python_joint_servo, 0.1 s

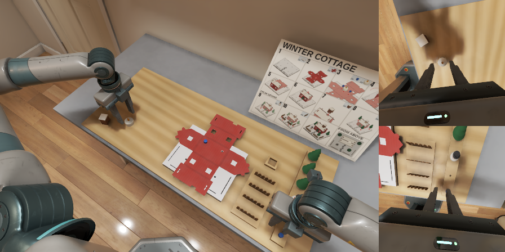R joints 97 38 -101 131 -91 81 -96, 449 -142 72, 1 0 -100, 15 -99 0, 28. L joints 118 89 -121 125 88 -87 134, 406 496 69, 0 0 -100, 99 14 1, 50. Torso joints 628. Base. Camera 212 -34 759, 39 38 -84, 67 -74 -2
right.servo_j([1.700, 0.663, -1.766, 2.287, -1.581, 1.412, -1.677])
right.gripper.move(0.028)
left.servo_j([2.064, 1.549, -2.118, 2.182, 1.542, -1.516, 2.342])
left.gripper.move(0.050)
torso.move(0.628)
base.move(0.000, 0.000, 0.000)

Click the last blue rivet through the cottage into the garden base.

right.servo_j([1.678, 0.719, -1.792, 2.313, -1.618, 1.409, -1.702])
left.servo_j([2.065, 1.548, -2.117, 2.180, 1.543, -1.517, 2.340])
